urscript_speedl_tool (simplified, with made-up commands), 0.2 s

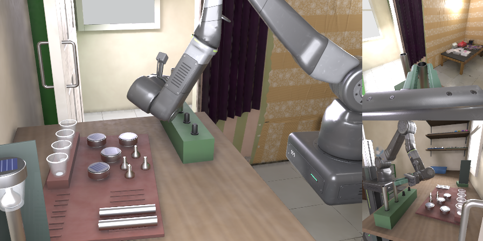R 0 344 1140, 40 9 91, 91 0 -40, 19. Camera 527, 1 39 92, 100 -1 0

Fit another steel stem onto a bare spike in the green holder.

speedl(in_tool([0.001, -0.001, 0.001, 0.00, 0.00, 0.00]), a=5)
rq_move(180)
